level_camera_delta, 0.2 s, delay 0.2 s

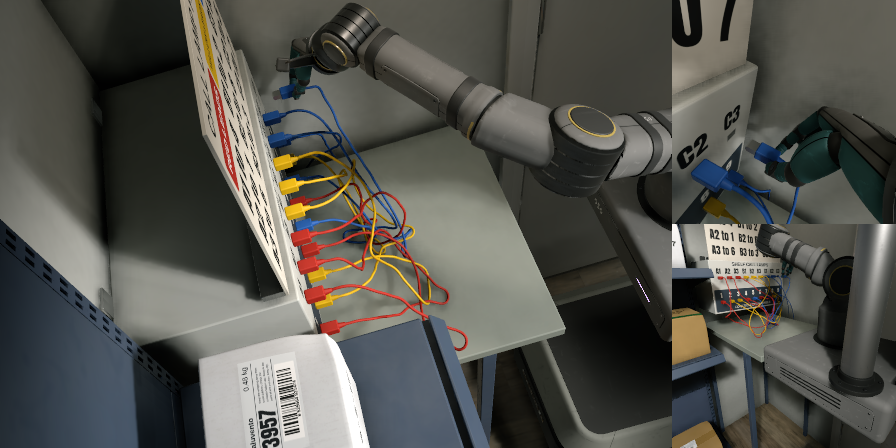R -197 783 752, -42 90 -10, -22 1 98, 5, tips 13 27 104, 13 51 105, 6 37 55. Base. Camera 1883, -14 84 53, 99 17 0

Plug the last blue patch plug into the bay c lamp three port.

R488500499498500500495t501506498i501494498m500500500 B500500500
